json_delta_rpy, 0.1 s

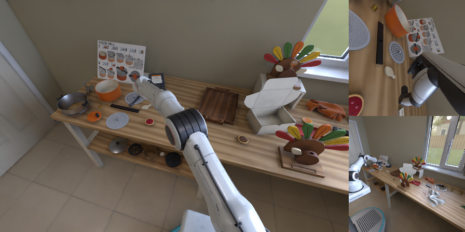R 758 561 904, 38 -23 -89, 62 78 7, 30, tips 23 30 156, 23 102 158, 9 62 105, -14 57 94, -31 55 85. Base. Camera 19 182 1599, 66 19 -72, 28 -96 0

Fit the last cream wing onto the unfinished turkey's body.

{"arm": {"position": {"x": 0.5, "y": 2.6, "z": -5.0}}}
